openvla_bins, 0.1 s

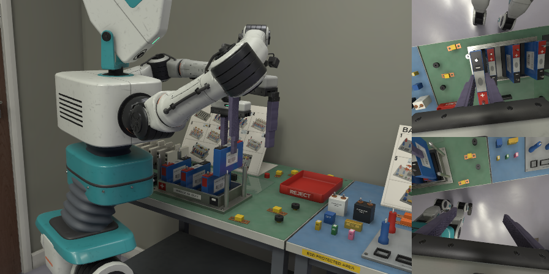R 119 0 1139, -3 97 24, 61 21 -76, 128. L 78 40 1449, -3 97 24, -82 -16 55, 27. Base. Camera 1399, 3 -97 -24

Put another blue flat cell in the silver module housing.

128 128 128 128 128 128 255 128 138 131 128 128 128 0 128 128 128
